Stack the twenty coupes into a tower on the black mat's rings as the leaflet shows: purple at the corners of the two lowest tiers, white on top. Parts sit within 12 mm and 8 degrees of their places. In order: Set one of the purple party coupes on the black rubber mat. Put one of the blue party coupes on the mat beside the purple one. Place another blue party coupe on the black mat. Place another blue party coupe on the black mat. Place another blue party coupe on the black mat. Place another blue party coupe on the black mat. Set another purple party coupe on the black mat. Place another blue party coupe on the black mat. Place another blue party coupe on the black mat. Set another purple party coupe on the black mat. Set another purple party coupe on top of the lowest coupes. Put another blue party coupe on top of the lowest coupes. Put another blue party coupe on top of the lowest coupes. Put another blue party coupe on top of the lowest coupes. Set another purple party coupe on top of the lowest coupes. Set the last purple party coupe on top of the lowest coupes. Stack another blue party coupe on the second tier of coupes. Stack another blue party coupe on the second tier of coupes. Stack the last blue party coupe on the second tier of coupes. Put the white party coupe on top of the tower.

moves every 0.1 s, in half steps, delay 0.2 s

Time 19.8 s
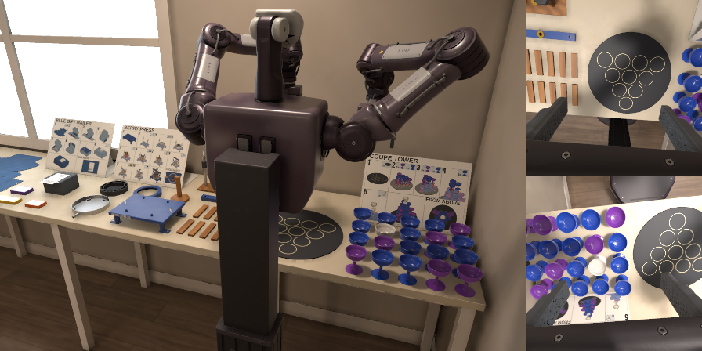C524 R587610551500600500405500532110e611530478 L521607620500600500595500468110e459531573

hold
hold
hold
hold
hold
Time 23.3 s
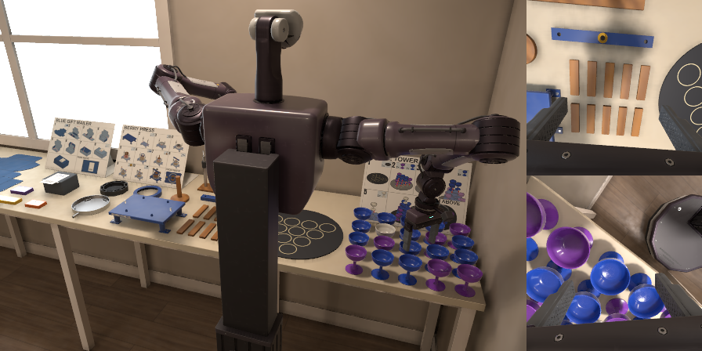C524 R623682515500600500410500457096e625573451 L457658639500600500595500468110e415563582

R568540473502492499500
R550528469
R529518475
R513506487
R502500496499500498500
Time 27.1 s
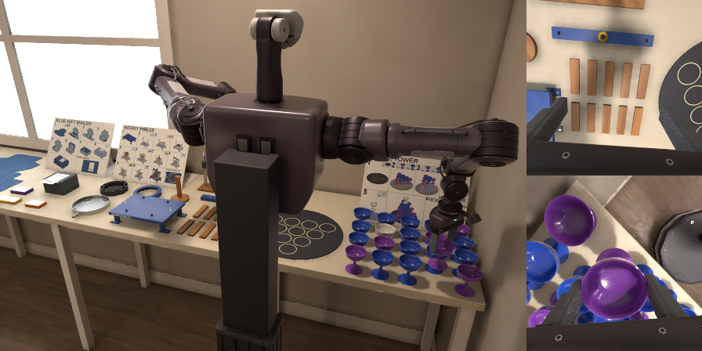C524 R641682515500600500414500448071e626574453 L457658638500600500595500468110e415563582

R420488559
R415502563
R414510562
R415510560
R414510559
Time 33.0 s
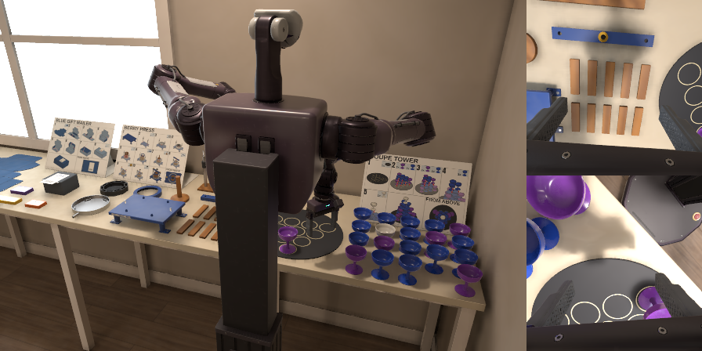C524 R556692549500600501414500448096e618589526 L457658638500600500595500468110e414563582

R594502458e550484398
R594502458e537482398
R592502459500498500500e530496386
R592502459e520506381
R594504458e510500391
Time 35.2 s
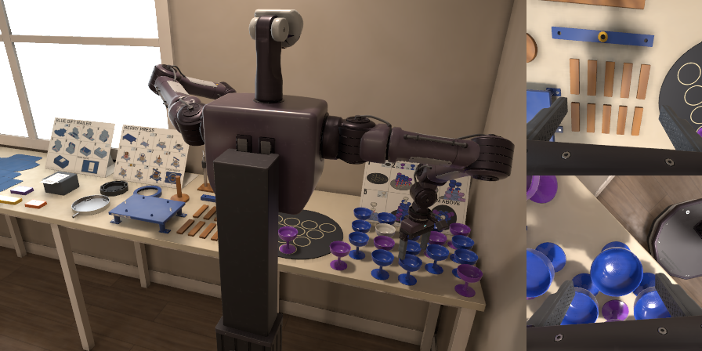C524 R622694521500600500415500447096e628585458 L457658638500600500595500468110e415563582

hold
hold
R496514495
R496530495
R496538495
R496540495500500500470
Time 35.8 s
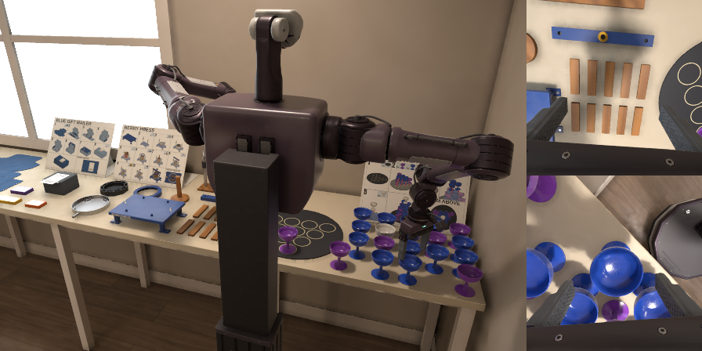C524 R622696521500600500415500447096e628585459 L457658638500600500595500468110e415563582

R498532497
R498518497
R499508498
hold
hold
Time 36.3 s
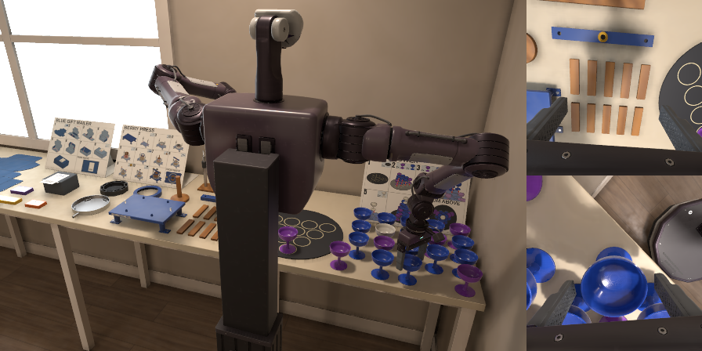C524 R622705520500600500415500448087e630586464 L457658638500600500595500468110e415563582

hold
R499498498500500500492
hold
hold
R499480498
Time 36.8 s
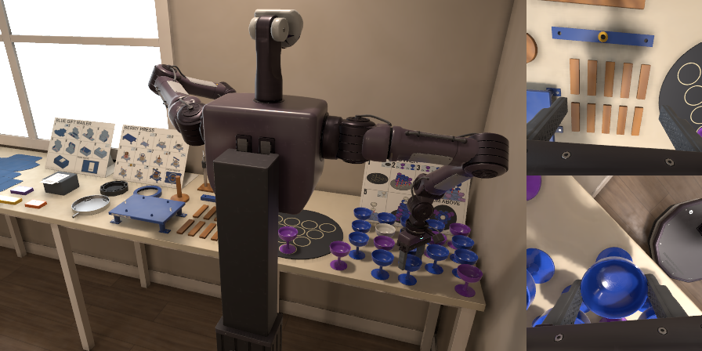C524 R621705520500600500415500448072e630586465 L457658638500600500595500468110e415563582

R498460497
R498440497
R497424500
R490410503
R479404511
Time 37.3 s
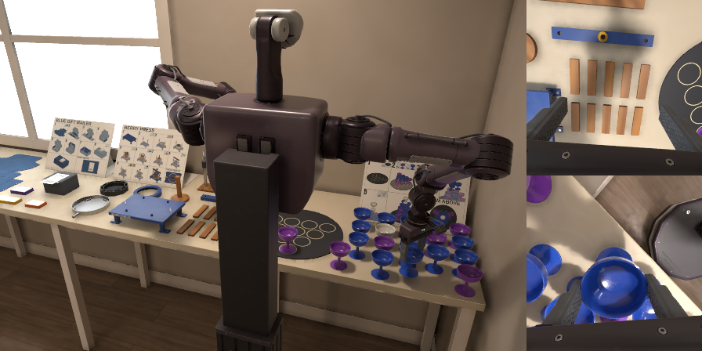C524 R621695520500600501415500447072e628585459 L457658638500600500595500468110e415563582

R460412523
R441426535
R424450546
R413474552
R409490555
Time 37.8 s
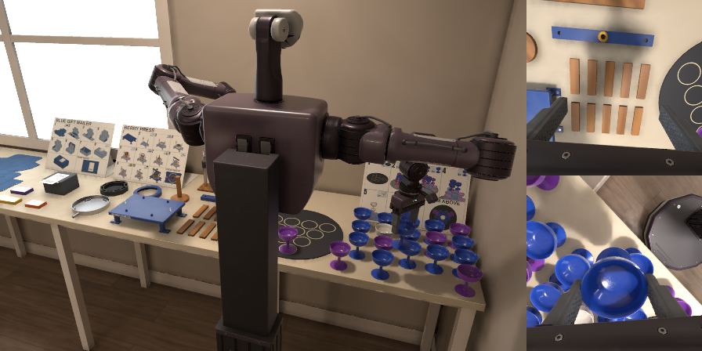C524 R609672528500600501415500448072e629583460 L457658638500600500595500468110e415563582

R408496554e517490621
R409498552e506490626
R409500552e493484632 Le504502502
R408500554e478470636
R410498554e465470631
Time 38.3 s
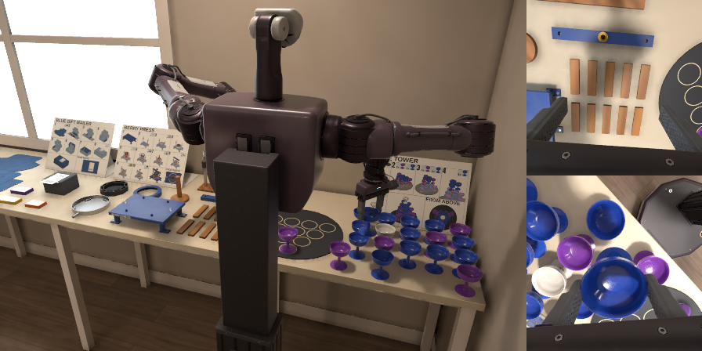C524 R584671544500600500415500448072e631581493 L457658638500600500595500468110e415563582

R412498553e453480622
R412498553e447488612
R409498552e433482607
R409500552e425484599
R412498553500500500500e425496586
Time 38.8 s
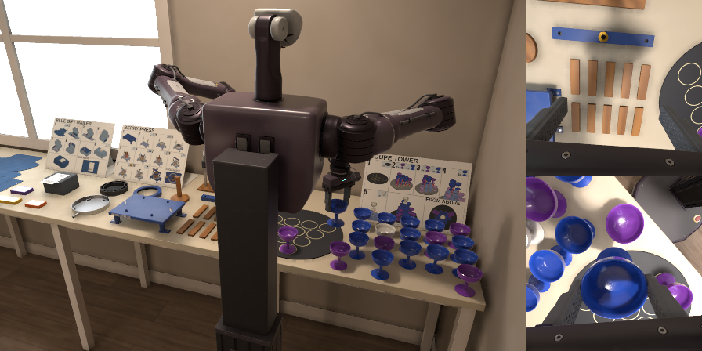C524 R559671560500600500415500448072e618574526 L457658638500600500595500468110e414563582

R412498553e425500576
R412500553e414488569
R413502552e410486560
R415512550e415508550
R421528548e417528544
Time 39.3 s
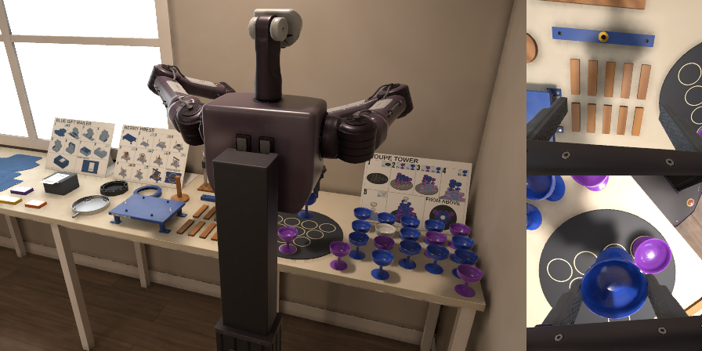C524 R533671575501600499415500448072e594571547 L457658638500600500595500468110e414563582

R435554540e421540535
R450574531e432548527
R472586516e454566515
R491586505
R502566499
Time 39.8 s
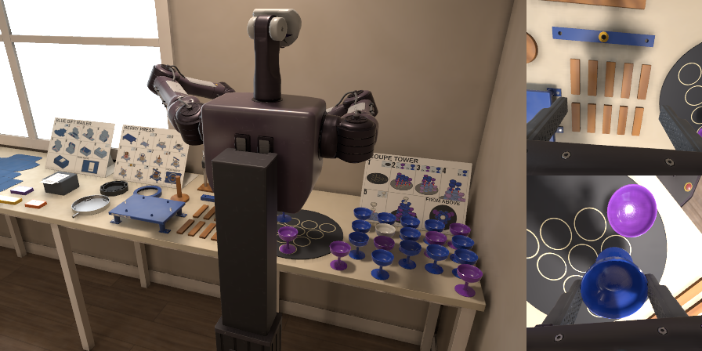C524 R516688586501600499415500448072e574583556 L456658639500600500595500468110e414563582

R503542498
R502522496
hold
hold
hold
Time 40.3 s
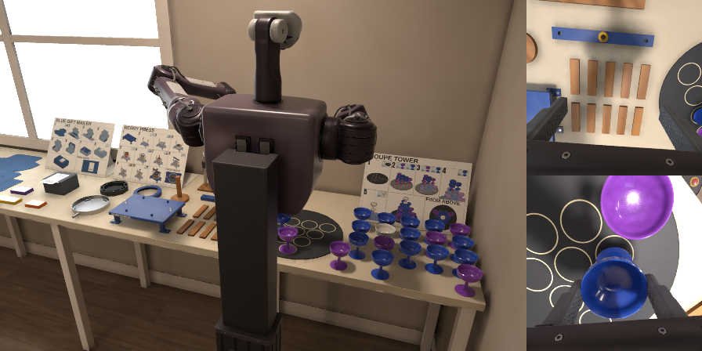C524 R516699586500600500415500448072e572591556 L457658638500600500595500468110e414563582

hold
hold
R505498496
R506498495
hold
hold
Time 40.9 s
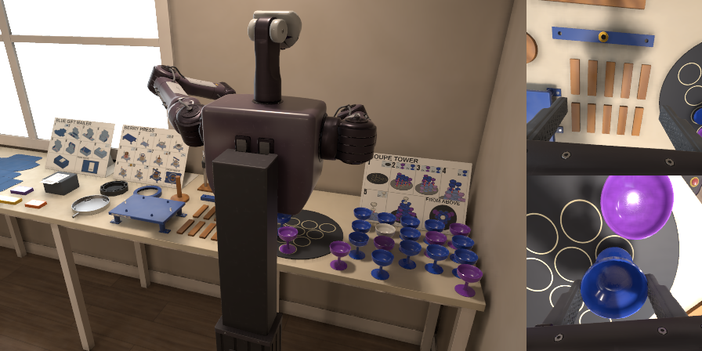C524 R516699586500600500415500448072e572591556 L457658638500600500595500468110e414563582

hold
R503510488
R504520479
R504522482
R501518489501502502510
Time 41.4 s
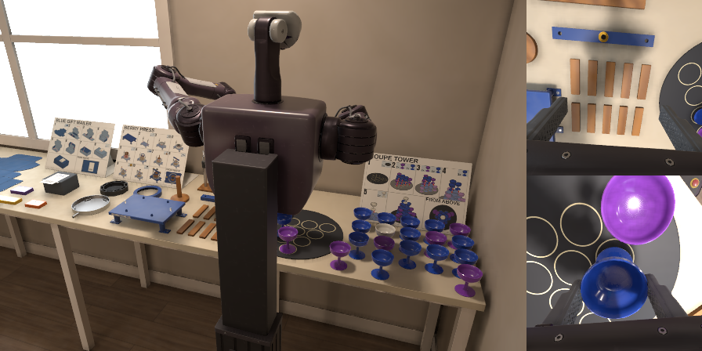C524 R517700584500600500415500448072e573591556 L457658638500600500595500468110e414563582

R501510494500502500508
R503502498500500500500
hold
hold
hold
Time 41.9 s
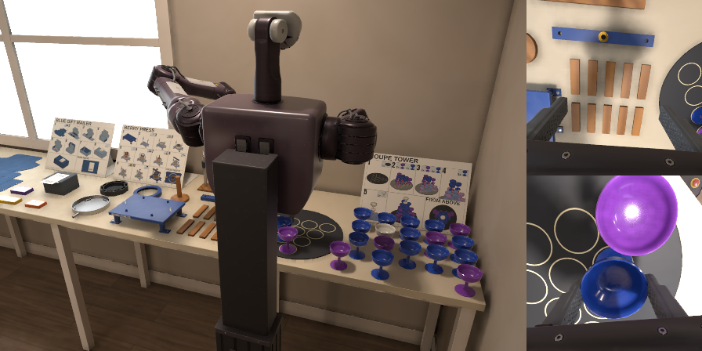C524 R517704583500600500414500448073e573594555 L457658638500600500595500468110e414563582

R500498497
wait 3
R502480496
R506462495
R526452488
R550450479500500500516e547460489
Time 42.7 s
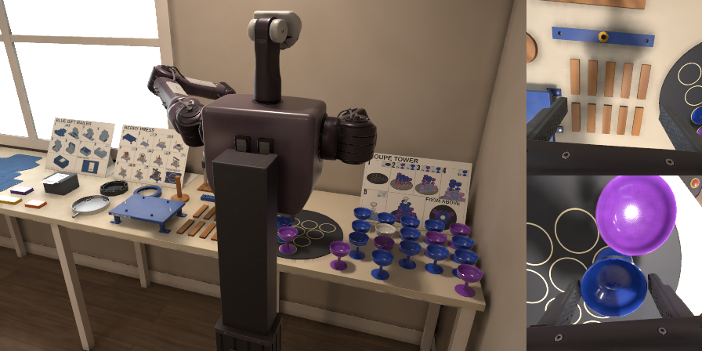C524 R517702583500600500414500448080e574593555 L457658639500600500595500468110e414563582

R576462471e567462479
R595482462e580474469
R602496459
R602496462
R601500460
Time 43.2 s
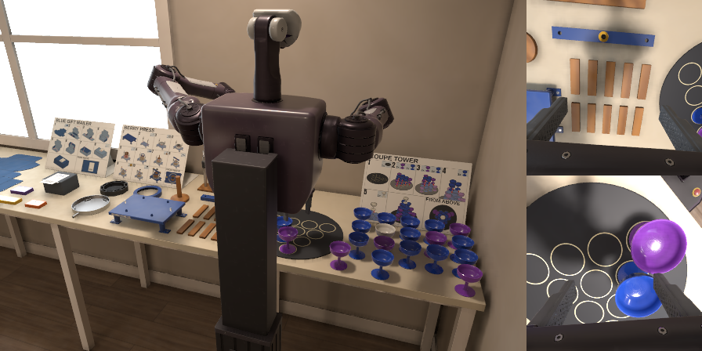C524 R533692577500600500414500448096e591584550 L457658638500600500595500468110e414563582

R601502460e569484442
R602502459
R602502459e568506425
R601502460e568520412
R602504459e559516409
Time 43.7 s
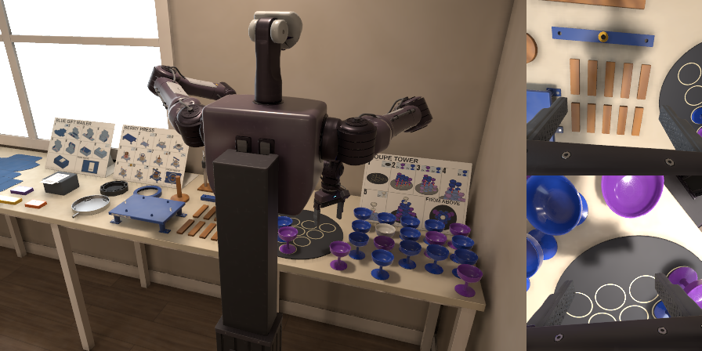C524 R564692566500600500415500448096e617581528 L457658638500600500595500468110e414563582

R602504459e547508411
R602500462e538510408
R602502462
R601502460
R599500461
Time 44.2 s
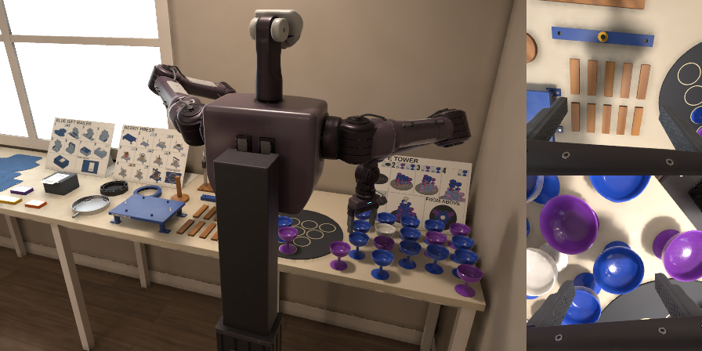C524 R590693556500600500415500448096e628583506 L457658638500600500595500468110e414563582

R599502461
R596502464
R587502466
R566500474
R542500483
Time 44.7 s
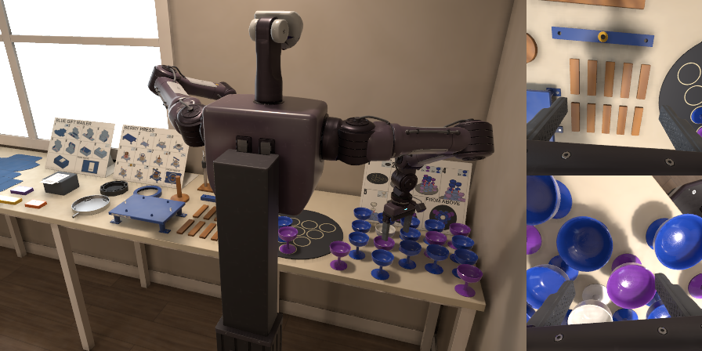C524 R618694546500600500415500448096e632584485 L457658638500600500595500468110e414563582

R518498491
hold
R497498500
hold
hold
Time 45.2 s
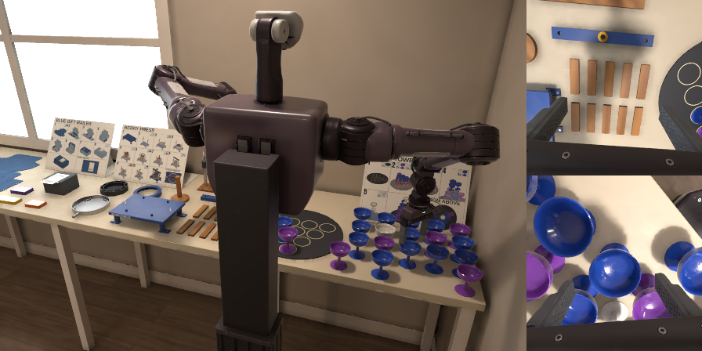C524 R629694542500600500414500448096e632584479 L457658638500600500595500468110e415563582

hold
R496498498
R494498499
hold
hold
hold
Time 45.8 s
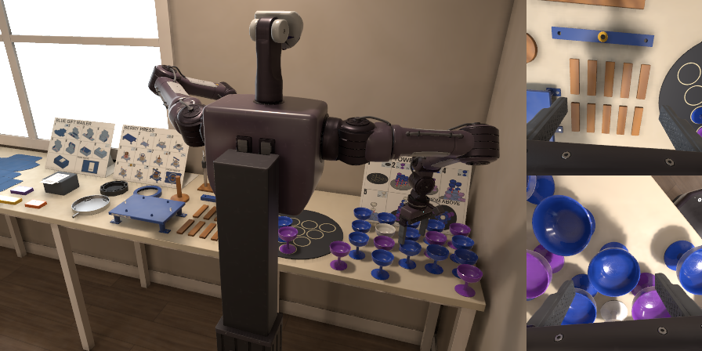C524 R629694542500600500414500448096e632584479 L457658638500600500595500468110e414563582

R499516498
R499532498
R500540497
R500540497502500499470
R499532498
R497520500
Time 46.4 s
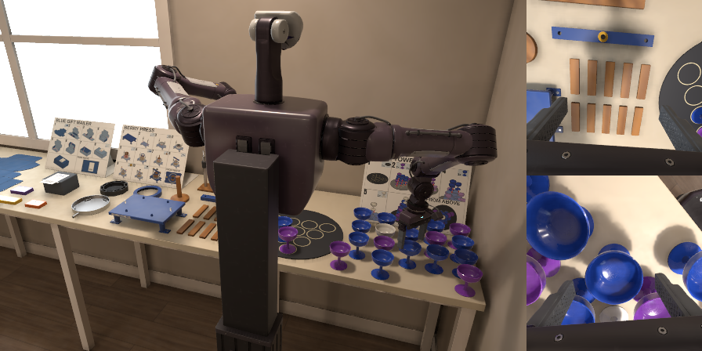C524 R629700542500600500414500448096e632586483 L457658638500600500595500468110e414563582

R498508497
R499500498500500500500
hold
R499498498
hold
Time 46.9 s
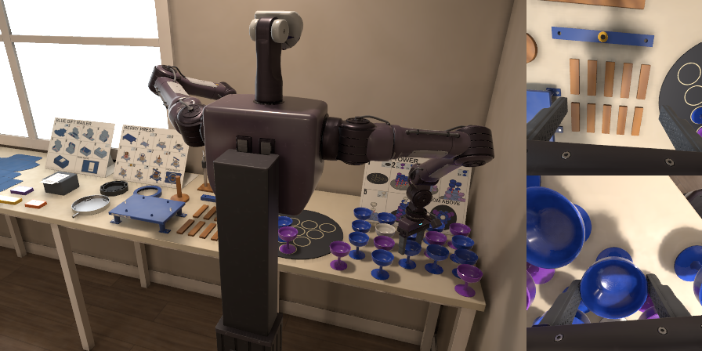C524 R629706542500600500415500448072e632587485 L457658638500600500595500468110e414563582

R499498498500500500492
hold
hold
R499482498
R499462498
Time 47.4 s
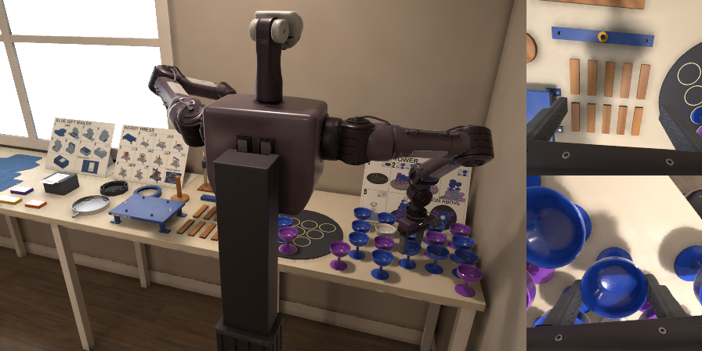C524 R629706542500600500415500448071e632587485 L457658638500600500595500468110e414563582

R499442498500498500500
R495426496500496500500
R490410500500488500500
R479406506500480500500
R455418514498474501500e500480507
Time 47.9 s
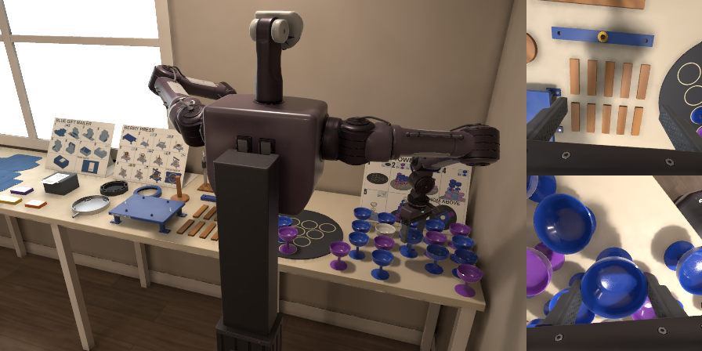C524 R628688542500600501417501444071e632584476 L457658638500600500595500468110e414563582

R433434524497472500500
R416462532499470498500
R406490535500470500500
R403506535500470500500
R406512535500470500500e491490590
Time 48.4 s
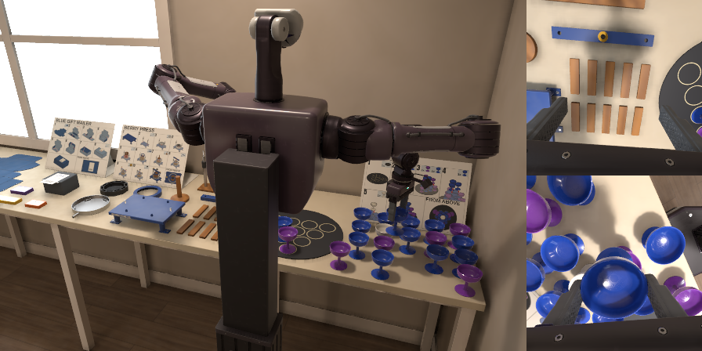C524 R612674549501600500433501426071e632580480 L457658638500600500595500468110e415563582

R404514533501470502500
R406514535501470502500
R404516533500470500500
R404514533500472500500e462504598
R406514535501472502500e453506597
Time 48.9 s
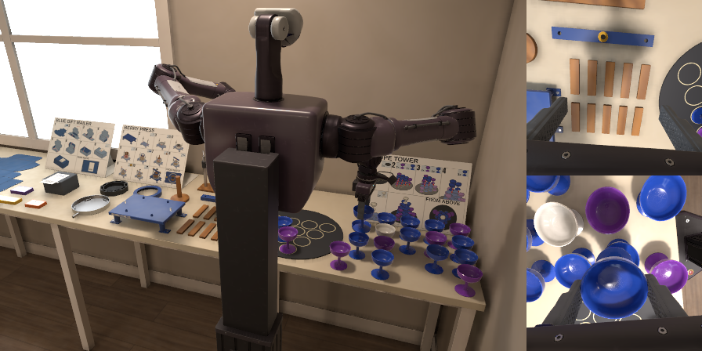C524 R583679560501600500460500408071e627580509 L457658638500600500595500468110e415562582

R406514535501470502500e447510592
R406514532500470500500e442512588
R409516532500470500500e432516583
R407522534501472502500e429518575 Le506504505
R413530532501474502500
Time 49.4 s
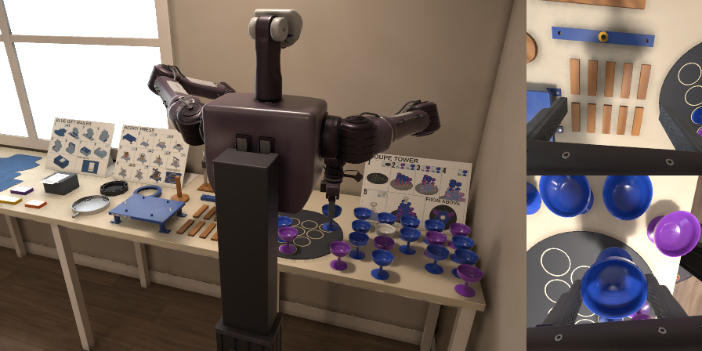C524 R559683569501600500485500401071e616582530 L457658638500600500595500468110e414563582

R430544527501482502500
R448556517500490500500
R473550508
R494538499
R503520498503500500500
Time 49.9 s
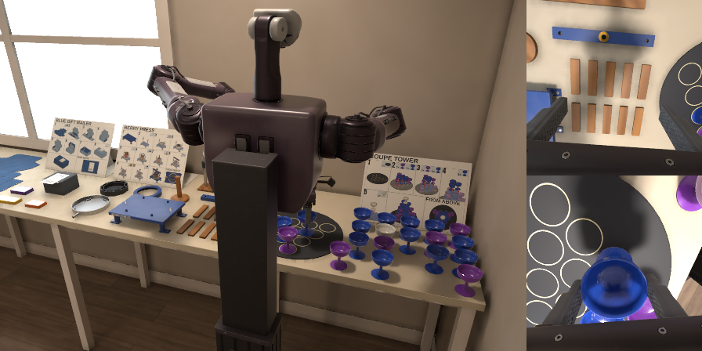C524 R539695577500600499503499400071e597590546 L456658639500600500595500468110e414563582

hold
R502498496
hold
hold
hold
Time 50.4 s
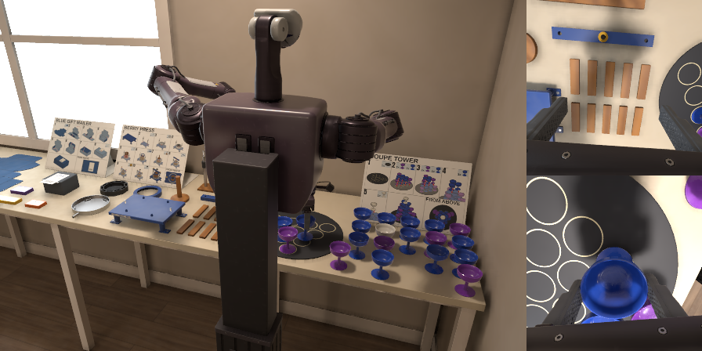C524 R539699577500600500502500400071e595593546 L457658638500600500595500468110e414563582

R505498496
hold
hold
hold
hold
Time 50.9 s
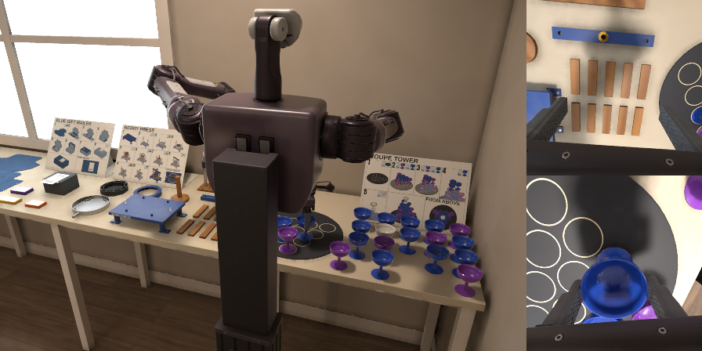C524 R539699577500600500502500400071e596593546 L457658638500600500595500468110e414563582

R491510495
R482522493
R485524494
R493518498501500502510
R498510497501500502509
R502500496500500500500
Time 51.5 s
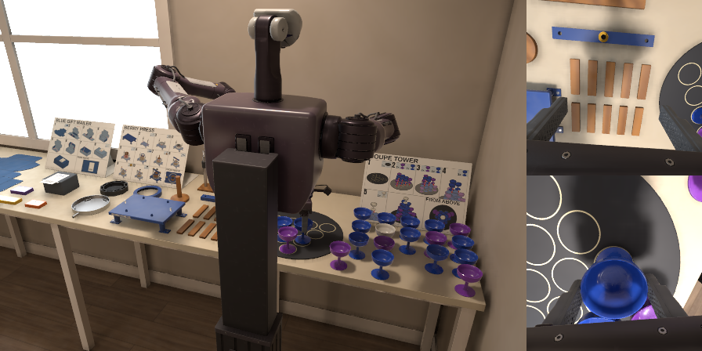C524 R536702576501600500502500400071e593596547 L457658638500600500595500468110e414563582

hold
R502498499
hold
hold
hold
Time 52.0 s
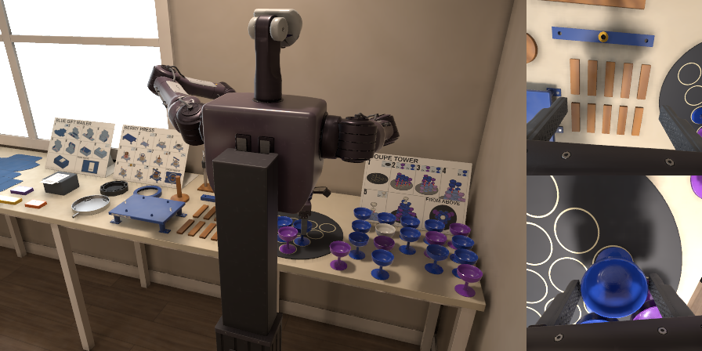C524 R536704576500600500503500400080e593596547 L457658638500600500595500468110e414563582

R502482496
R506466495e510474500
R530464492500498500500
R555468486499492498516
R573472479500482497500
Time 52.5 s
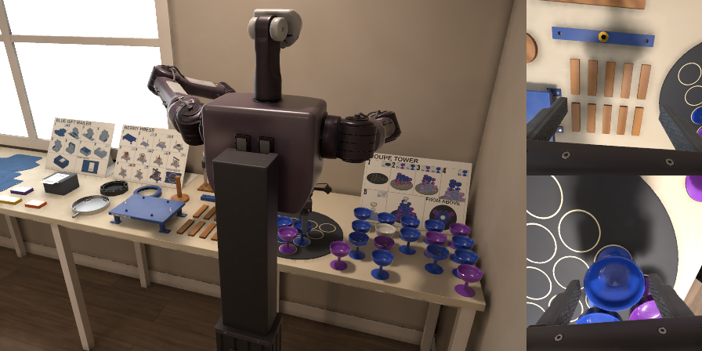C524 R537699576500600500503500400080e594594547 L457658638500600500595500468110e414563582

R581476478501472494500
R582480475501468494500
R580484469502466493500e543466461
R575488463502466493500
R571490458502466493500
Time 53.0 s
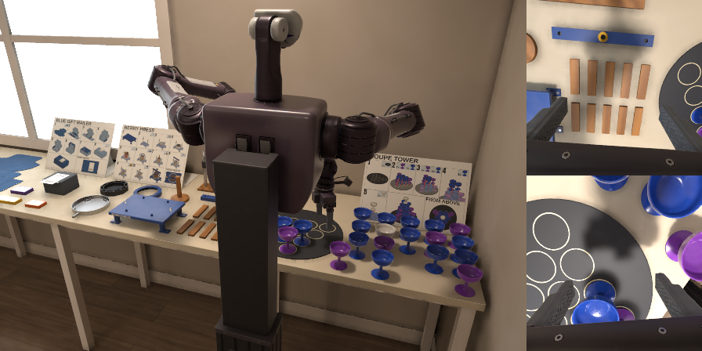C524 R560692570505600502529500404096e610583536 L457658638500600500595500468110e414563582

R569494452502466493500
R565496447504468495500e550502431
R563500441504468495500e552516417
R558504438504466495500e548522405
R554504436504466495500e539526394
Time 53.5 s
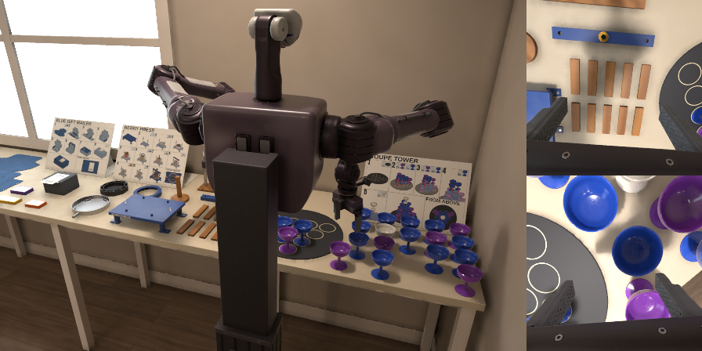C524 R577691558509599506555500417096e621580522 L457658638500600500595500468110e414563582

R550506434505466494500e532526384
R549508432505466494500e523520376
R546506435505468496500e512508372
R544506436505470496500e498504370
R542506437505474496500
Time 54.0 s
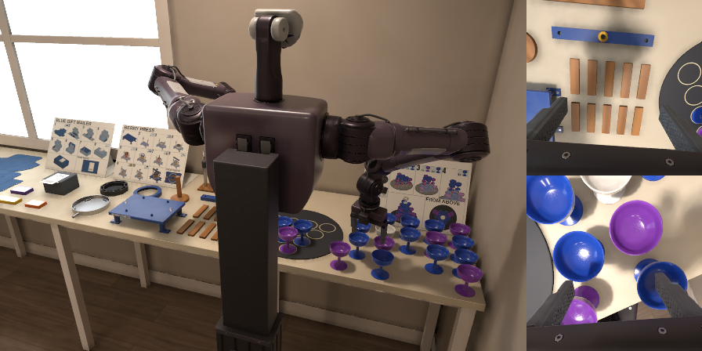C524 R592692540511598514579500439096e632586490 L457658638500600500595500468110e414563582

R534504449503484498500
R520504467
R511502484
hold
hold
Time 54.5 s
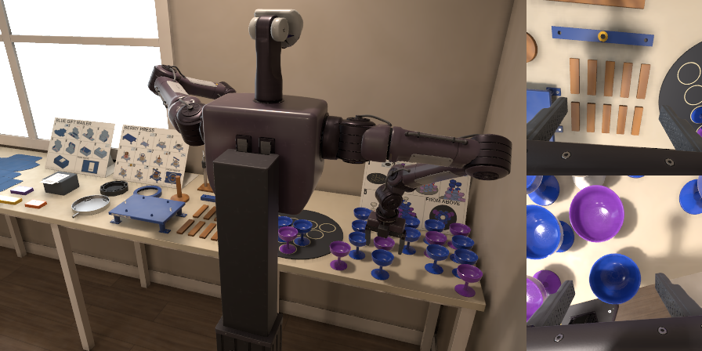C524 R601694527510598518588500452096e629585461 L457657638500600500595500468110e415563582

hold
hold
hold
R498500497
R496500498
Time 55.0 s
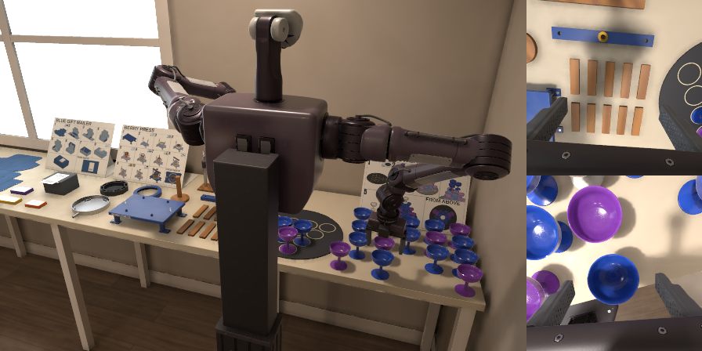C524 R601694527510598518588500452096e629585460 L457658638500600500595500468110e415563582

hold
hold
hold
hold
R500514497
R500532500
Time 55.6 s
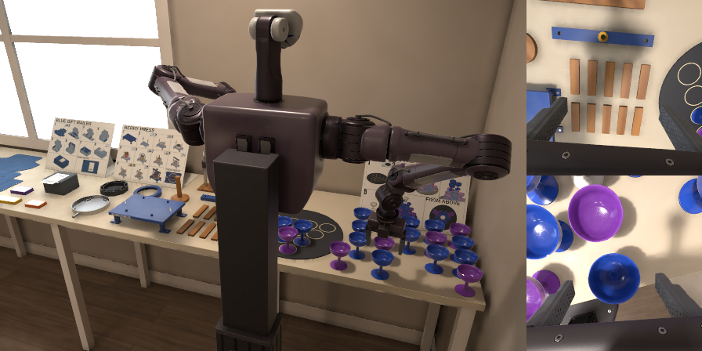C524 R601694527510598518588500452096e629585460 L457658638500600500595500468110e415563582

R500540500
R500540500500498500470
R499532498
R499520498
R499508498
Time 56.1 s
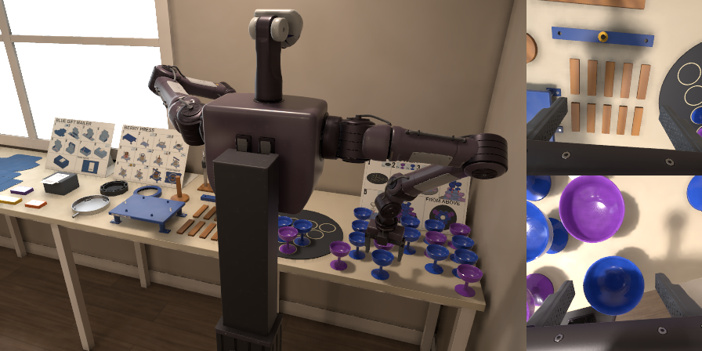C524 R601703528510598518588500453096e630587467 L457658638500600500595500468110e415563582

hold
hold
R499500498
R499500498502500499492
hold
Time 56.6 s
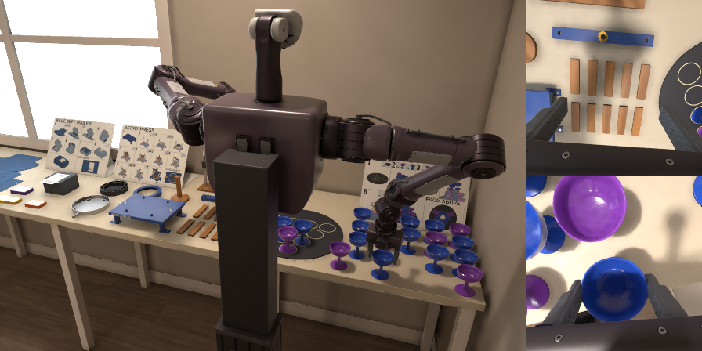C524 R601705528510598518588500453072e631588468 L457658638500600500595500468110e415563582

hold
R499482498
R499460498
R499438498
R493422500
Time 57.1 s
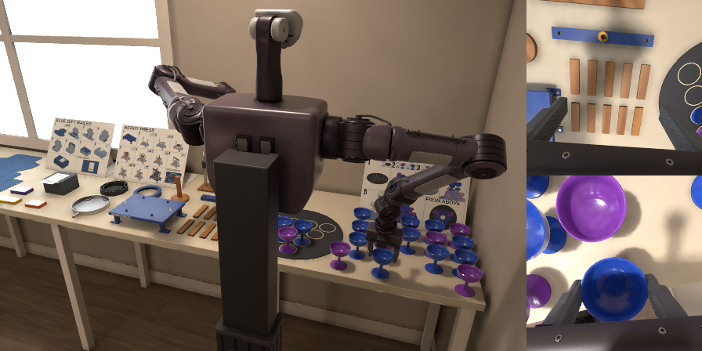C524 R601703528510598519588500453072e630587467 L457658638500600500595500468110e415563582

R481412517
R467414536498500501500
R450434553
R437454569
R429472575
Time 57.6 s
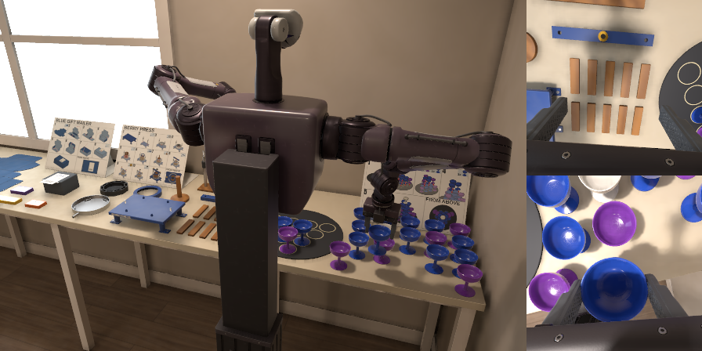C524 R594680535509598518588501453071e631585468 L457657638500600500595500468110e415563582

R425484576e492498660
R425490576
R423490574e463490642
R422490573e447468637
R426490575e435462626
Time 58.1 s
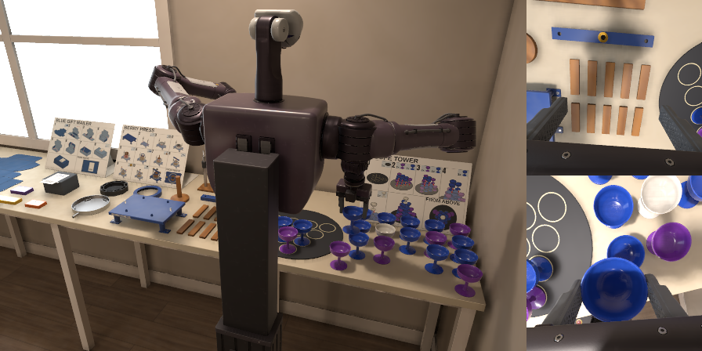C524 R573675557510598518588500453071e627584510 L457658639500600500595500468110e414563582

R426490577e429464605
R427490576e426470590
R429490575e426488577
R427492576503500500500e424504569
R428502573e419508562
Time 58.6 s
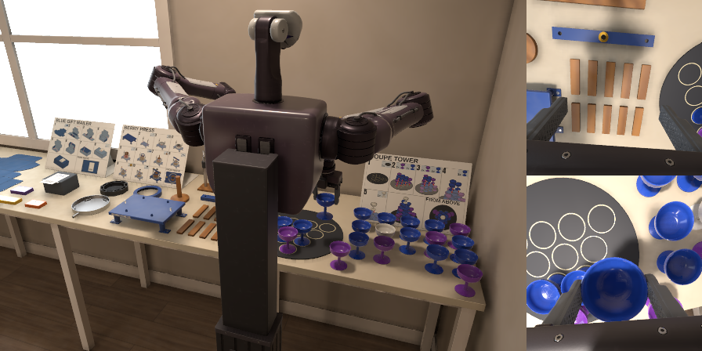C524 R553673579510598518588500453071e607576538 L457658639500600500595500468110e414563582

R430516569
R441542561
R455568547
R475584527
R492586509
